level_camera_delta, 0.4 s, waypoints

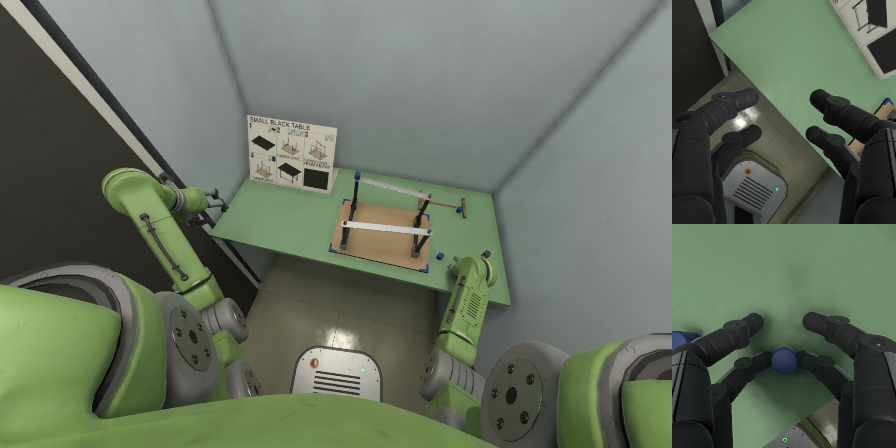R 483 803 324, 37 86 34, 68 0 -73, 32, tips 19 -24 147, 18 23 146, -18 16 144, -18 -17 145. L -372 530 409, 1 87 50, 82 -30 49, 42, tips 19 29 147, 18 -29 147, -18 -28 147, -18 29 147. Base. Camera 831, 0 83 56, 100 0 0

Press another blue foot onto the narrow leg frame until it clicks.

R499458501490479493501t500500500i500500500m500485493r500516493 L500500500500500500501t500500500i500499500m500500500r500500500 B500500500
